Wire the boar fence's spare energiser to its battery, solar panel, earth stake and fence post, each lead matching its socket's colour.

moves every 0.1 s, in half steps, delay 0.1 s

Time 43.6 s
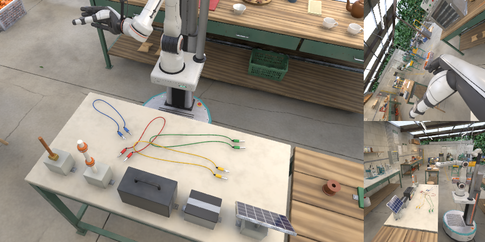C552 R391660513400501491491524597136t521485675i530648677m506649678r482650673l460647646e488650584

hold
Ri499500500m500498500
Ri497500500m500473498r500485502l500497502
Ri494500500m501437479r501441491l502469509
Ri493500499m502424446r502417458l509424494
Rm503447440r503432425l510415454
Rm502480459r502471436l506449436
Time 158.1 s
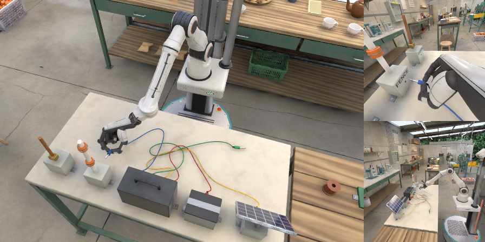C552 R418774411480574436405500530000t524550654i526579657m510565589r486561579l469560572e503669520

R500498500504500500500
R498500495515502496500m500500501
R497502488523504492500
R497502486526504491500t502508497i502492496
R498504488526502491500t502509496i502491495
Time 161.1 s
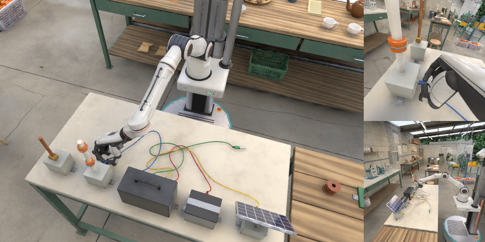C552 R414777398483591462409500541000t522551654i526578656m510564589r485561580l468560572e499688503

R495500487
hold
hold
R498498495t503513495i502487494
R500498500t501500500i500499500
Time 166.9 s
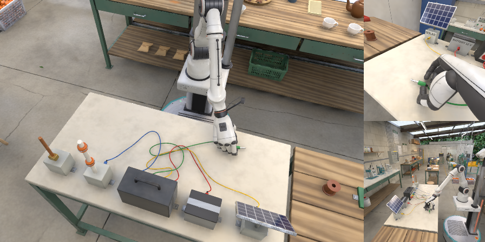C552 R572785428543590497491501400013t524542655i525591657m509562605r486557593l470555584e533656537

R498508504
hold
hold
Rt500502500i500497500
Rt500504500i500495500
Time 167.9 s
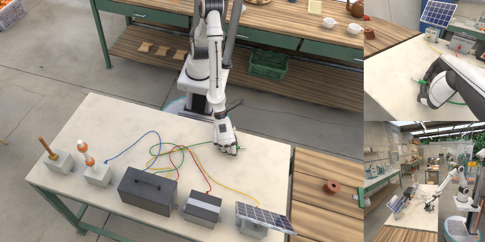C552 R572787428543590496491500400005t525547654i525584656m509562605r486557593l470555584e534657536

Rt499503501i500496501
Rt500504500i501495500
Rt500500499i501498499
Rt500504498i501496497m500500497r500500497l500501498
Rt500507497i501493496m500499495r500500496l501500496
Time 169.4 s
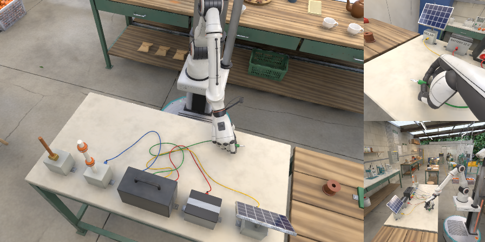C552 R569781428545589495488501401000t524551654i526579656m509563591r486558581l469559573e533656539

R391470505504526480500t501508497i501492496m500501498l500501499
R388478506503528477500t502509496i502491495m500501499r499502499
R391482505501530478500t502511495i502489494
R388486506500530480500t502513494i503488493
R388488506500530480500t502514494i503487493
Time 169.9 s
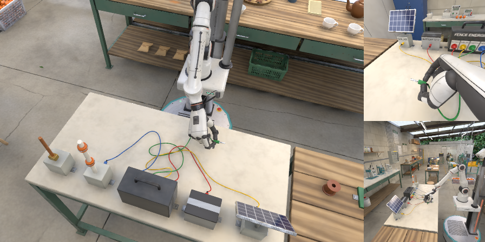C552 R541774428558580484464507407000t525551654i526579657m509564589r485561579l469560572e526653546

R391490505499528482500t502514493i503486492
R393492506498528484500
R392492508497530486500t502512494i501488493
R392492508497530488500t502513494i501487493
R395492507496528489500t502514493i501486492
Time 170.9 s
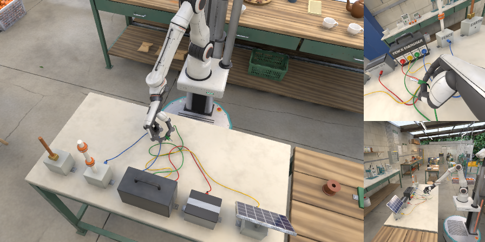C552 R483769429558562448425517437000t525551654i526579656m509564589r485561579l469560572e513655546

R395494505501526498500
R396496503500526500500
R396498503502528501500
R396498503504528502500
R398498504504528502500
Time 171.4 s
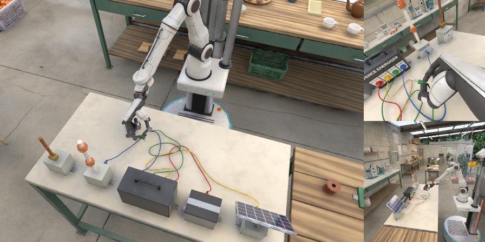C552 R454768429546561435412520457000t525551654i526579656m509564589r485561579l469560572e507657544

R397498501505528504500
R399500502505528504500
R399498502506528507500
R399500502508528508500
R398500499508528508500
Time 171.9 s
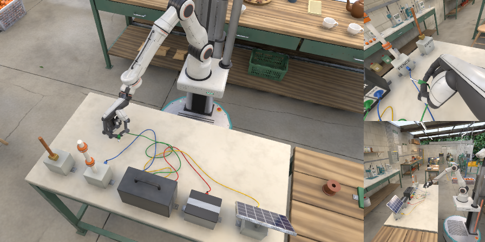C552 R425769429527565429404519481000t525551654i526579656m509564589r485561579l469560572e499660541

R398500499507530509500
R399500498506530511500
R400502498509530510500
R398502495508532512500
R398500493505532513500
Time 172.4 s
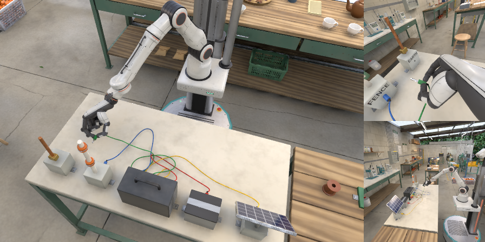C552 R396772430504571430401512507000t525551654i526579656m509564589r485561579l469560572e491666535

R399500491504530515500
R407502488504528515500
R435504483502522512500
R463506480501514507500
R485502485
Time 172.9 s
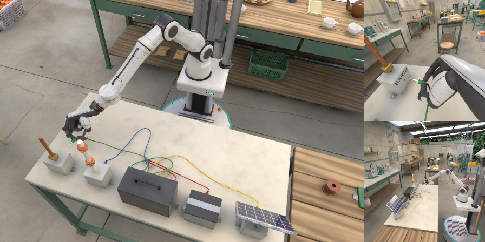C552 R372775428482573434404503529000t525551654i526579656m509564589r485561579l469560572e482677526

Rt501512495i502488494
Rt501511495i502490494
Rt501506497i501494497r500501499
R502498501499500502500
hold
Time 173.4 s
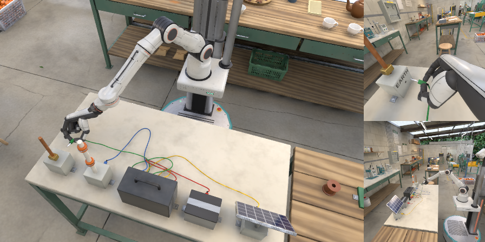C552 R370775426480573434405501531000t525550654i526580657m509564589r485562579l469560572e481680523

R500498500504500500500
R500498496512500497500
R500500491518498495500
R500502489522498494500
R498500488525496493500t501508497i502493496
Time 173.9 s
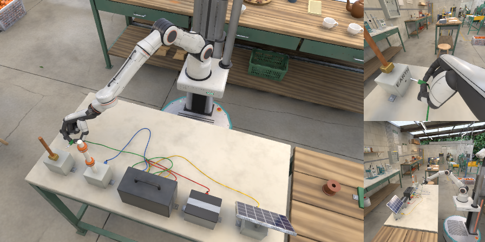C552 R370776425482579442405501531000t525550654i526580657m509564589r486562579l469560572e481681522

R499500487527496494500i502492496
R498502488527496494500i501493496
R499502487519498495500i501492496
R497498486510498498500i501493496
R497498488t501509496i502491495
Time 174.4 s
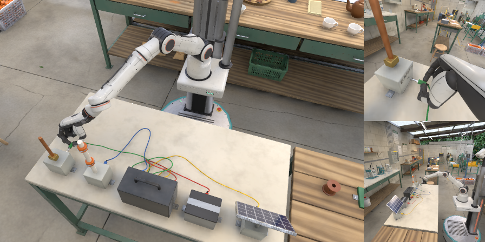C552 R369777422488590459404500528000t525550654i526579657m509564589r486562579l469560572e479689516

R496496489t501510496
R498496488t501507497i501494497
R498498488
R499498493
hold
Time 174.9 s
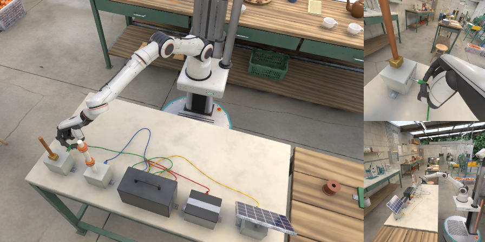C552 R368777419488591459404500528000t526550654i526580657m509564589r486562579l469560572e477693513

hold
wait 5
Rt500508497i501492496m500500501r500499500
R503496499t501511496i502490495
Rt501511495i502489494
R502496496t501512495
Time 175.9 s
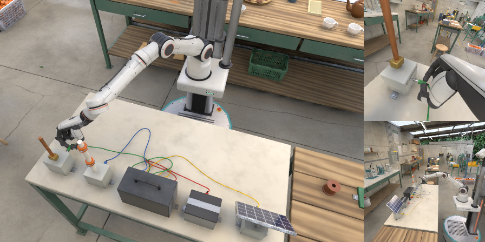C552 R368777418488591459404500528000t525551654i526580657m509564589r486561579l469560572e477694513

R500498496t501511495r500501500
R499498493500502500500
R500496491500506500500t501512495i502487494
R499496487500512500500
R498498484499516502500t502515493i503485492
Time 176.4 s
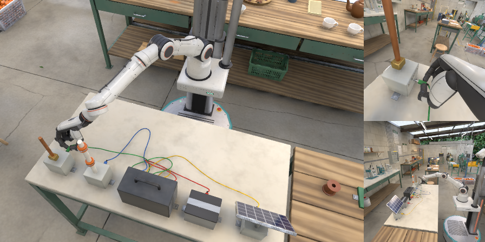C552 R368777417487591460405500530000t525551654i526580657m509564589r486561579l469560572e477696512

R499500482499516502500t503517492i504483490
R497498481500512500500t504520490i504481488
R494498478500506500500t505522488i504479487
R494500478t506525487i505477486
R495498482m500500499
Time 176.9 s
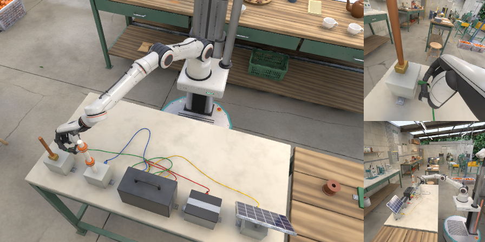C552 R366777413483590461409500541000t523551654i527579656m509564589r486561579l469560572e476705507

R496498485t505524487
hold
hold
hold
R501498494t506518492i504482490
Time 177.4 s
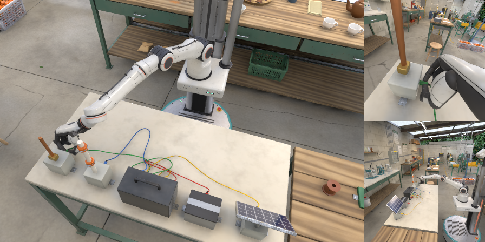C552 R366777412483590461409500541000t520551654i526579656m509564589r486561579l469560572e476708506

R503498499t502506498i501494497
R503498499t500499500i500501500
R503496499t500498500
R506492507t501498500i500502500
R508484517t501498500i500502500
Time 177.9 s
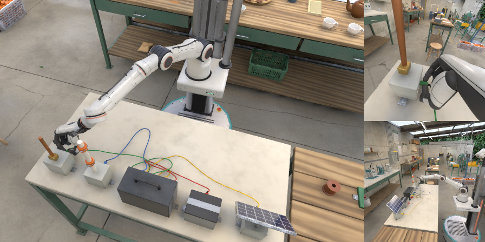C552 R366777411482590461409500541002t520549654i526581657m509564589r486561579l469560572e476706506

R510472528t501495500i499507500m500499503r500499502l500499502
R511464535495500502500t501489500i498512500m500499508r500500505l501496504
R514462543489498504500t502485501i498516500m500497510r500499506l500498506
R516462548484494506500t499484510i497516506m500499510r500495507l501497505
R518462554479492508500t498486517i497516516m500500508r500496506l501499507
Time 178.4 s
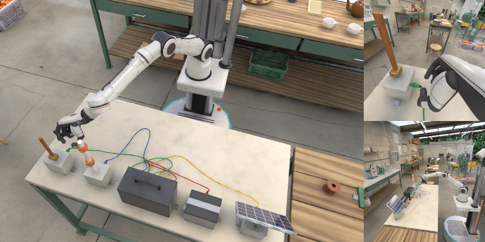C552 R369769420481588456408500540022t522535655i524597657m509561598r486560585l469557577e480692513

R519460561476492509500t500488519i498513518r500499506l501499506
R522458566474492509500t501493511m500500503r500501505l501501504
R524456571477492508500t501495504r500500503l501500502
R524458571480492506500t500499500
R524460565488494503500
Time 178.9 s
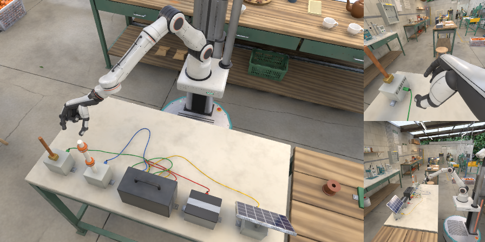C552 R374757435478574436405499532046t521520676i521613676m509561605r486557593l470556584e488670530

R520468554493498501500
R511482531t501500500
R504496511
hold
hold
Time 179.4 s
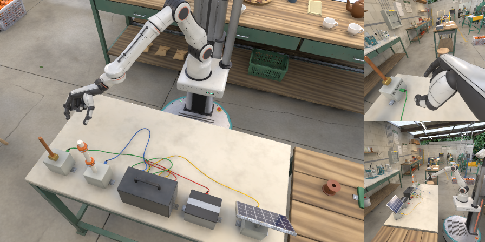C552 R377752444478570432405499530046t522520675i521612677m509561605r486557593l470555584e495663540

hold
hold
hold
hold
hold
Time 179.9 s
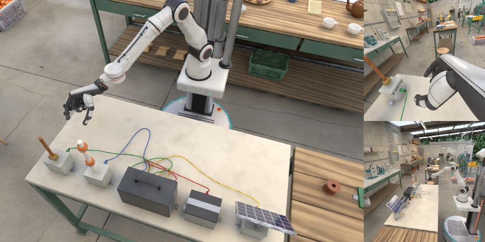C552 R377752444478570433405499531046t522520675i521612677m509561605r486557593l470555584e494663540

hold
hold
hold
hold
hold
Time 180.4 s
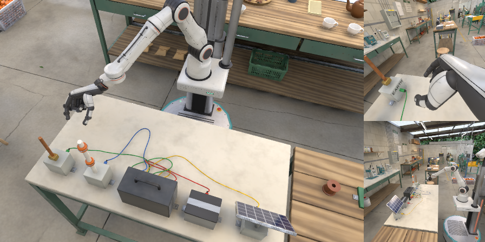C552 R377752444478570433405499531046t522520675i521612677m509561605r486557593l470555584e494663540

done
